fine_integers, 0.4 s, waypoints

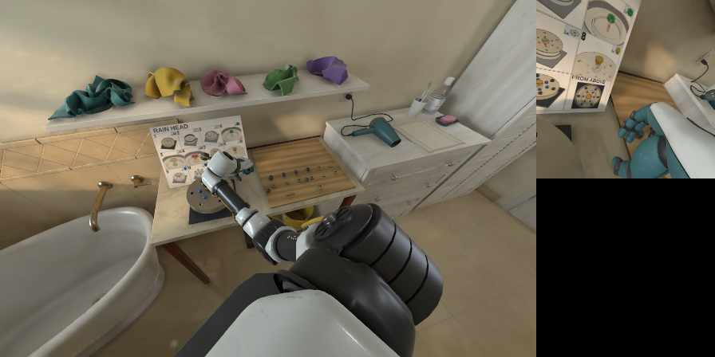R 516 -392 952, 2 -8 -100, 30 -95 8, 28, tips 15 25 124, 24 68 125, 7 68 125, -10 40 66, -21 39 59. Base. Head -47 48. Camera 45 -61 1558, 46 -49 -74, -73 -68 0
51577,-39194,95217,30249,4588,197,2774,1517,2540,12423,2370,6784,12502,652,6845,12482,-982,4042,6576,-2109,3862,5940,0,0,0,-8203,8372

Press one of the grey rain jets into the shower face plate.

44695,-53006,93052,30509,5296,28,2742,1525,2619,12455,2376,6831,12504,645,6895,12491,-995,4018,6530,-2081,3865,5941,0,-1,1,-8197,8374
